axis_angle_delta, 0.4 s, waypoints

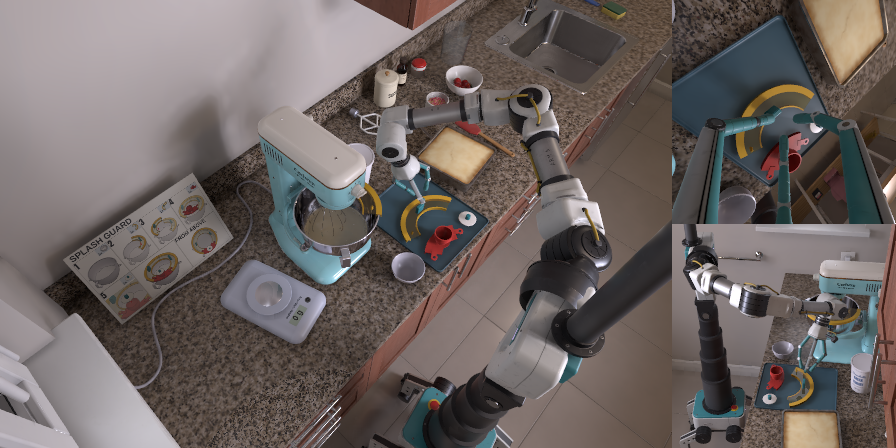R 459 -424 113, -29 -31 -90, -90 -22 37, 33, tips 0 -23 199, 19 11 200, -20 11 199. Base. Camera 156 485 1296, 32 -46 -83, -82 -57 0

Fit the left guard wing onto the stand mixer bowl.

position: -0.9 -1.0 -3.6; rotation: -0.76 0.62 0.19 4.0; gripper: 3.2; index: 0.0 0.0 0.0; middle: 0.0 0.0 0.0
